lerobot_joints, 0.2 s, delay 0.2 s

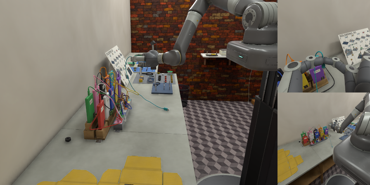R joints 75 67 36 122 2 -86 95, 607 -378 1069, 88 -46 -12, -48 -86 -19, 0, tips 0 -12 158, 30 123 158, 0 8 161, -30 121 161. Torso joints 927. Base. Camera 583 951 1338, 0 -94 -34, -100 1 -1
{"j1.pos": 74.9, "j2.pos": 66.9, "j3.pos": 35.5, "j4.pos": 122.2, "j5.pos": 1.7, "j6.pos": -85.6, "j7.pos": 94.5, "grip.pos": 0, "thumb_x.pos": 0.0, "thumb_y.pos": -12.0, "thumb_z.pos": 157.8, "index_x.pos": 30.3, "index_y.pos": 123.2, "index_z.pos": 158.4, "middle_x.pos": 0.0, "middle_y.pos": 7.6, "middle_z.pos": 160.6, "ring_x.pos": -30.3, "ring_y.pos": 120.8, "ring_z.pos": 160.6, "t1.pos": 927.0, "forward.pos": 0.0, "left.pos": 0.0, "turn_left.pos": 0.0}

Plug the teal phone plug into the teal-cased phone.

{"j1.pos": 66.8, "j2.pos": 72.7, "j3.pos": 30.8, "j4.pos": 103.8, "j5.pos": -20.2, "j6.pos": -79.0, "j7.pos": 100.6, "grip.pos": 0, "thumb_x.pos": 0.0, "thumb_y.pos": -1.5, "thumb_z.pos": 151.6, "index_x.pos": 30.3, "index_y.pos": 126.2, "index_z.pos": 155.3, "middle_x.pos": 0.0, "middle_y.pos": -10.5, "middle_z.pos": 148.4, "ring_x.pos": -30.3, "ring_y.pos": 120.7, "ring_z.pos": 160.5, "t1.pos": 925.0, "forward.pos": 0.0, "left.pos": 0.0, "turn_left.pos": 0.0}
